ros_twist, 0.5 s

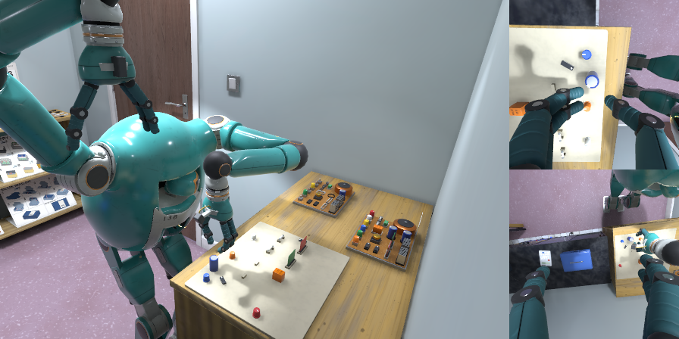R 330 -291 448, 0 0 -100, 0 100 0, 126, tips 0 -75 146, 12 74 147, -12 74 147. L 357 -54 87, 0 0 -100, -100 -4 0, 29, tips 0 24 146, 12 -23 146, -12 -23 146. Base. Camera 850 -575 624, -54 74 -40, 79 61 5

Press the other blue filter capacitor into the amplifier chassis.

right_twist: {linear: {x: 0.000, y: 0.000, z: 0.000}, angular: {x: 0.00, y: 0.00, z: 0.00}}
right_gripper: {position: 0.126}
right_thumb: {thumb_x: 0.000, thumb_y: 0.000, thumb_z: 0.000}
right_index: {index_x: 0.000, index_y: 0.000, index_z: 0.000}
right_middle: {middle_x: 0.000, middle_y: 0.000, middle_z: 0.000}
left_twist: {linear: {x: 0.000, y: -0.024, z: -0.013}, angular: {x: 0.00, y: 0.00, z: -0.14}}
left_gripper: {position: 0.029}
left_thumb: {thumb_x: 0.000, thumb_y: 0.000, thumb_z: 0.000}
left_index: {index_x: 0.000, index_y: 0.000, index_z: 0.000}
left_middle: {middle_x: 0.000, middle_y: 0.000, middle_z: 0.000}
cmd_vel: {linear: {x: 0.000, y: 0.000}, angular: {z: 0.000}}
